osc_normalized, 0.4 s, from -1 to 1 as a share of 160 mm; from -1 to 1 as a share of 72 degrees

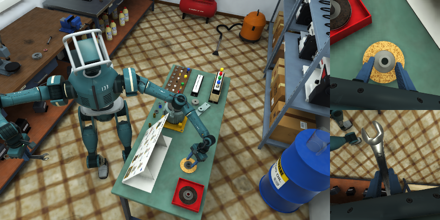R 430 -346 1101, 0 0 -100, 98 -20 0, 17. L 471 522 803, 12 -48 -87, -97 -24 0, 48. Base. Camera 1131 150 2150, -63 17 -76, 22 98 4

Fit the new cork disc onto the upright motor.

[0.000, 0.000, 0.000, 0.000, 0.000, 0.000, 1.00, 0.011, -0.049, -0.084, 0.000, 0.000, 0.000, 0.14, 0.000, 0.000, 0.000]
